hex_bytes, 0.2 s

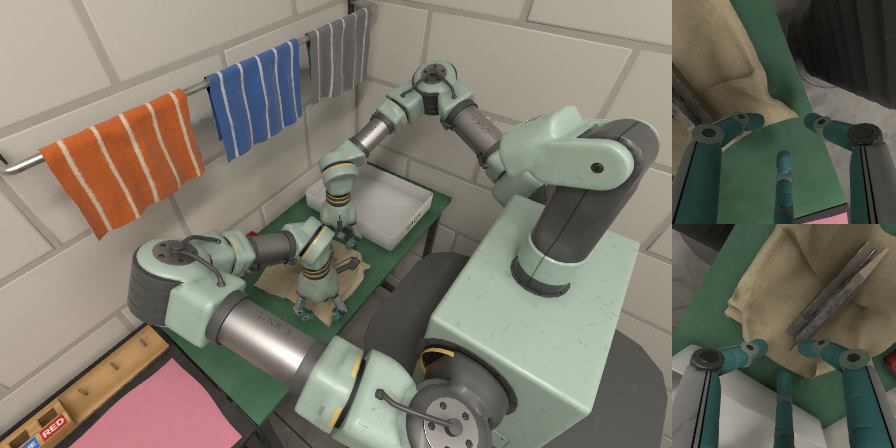R -14 728 642, -2 100 -2, -90 -1 45, 39, tips 0 -29 146, 23 13 146, -23 14 145. L -52 752 449, 5 100 -3, 84 -6 -54, 50, tips 0 33 146, 28 -16 146, -28 -16 146. Base. Camera 1625, -2 72 70, 100 3 0

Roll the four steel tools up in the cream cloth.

77A7577E27D788072DB388007D880783E8228157BC82081688B81C86A800800800A56800800800800800800800800800800800800
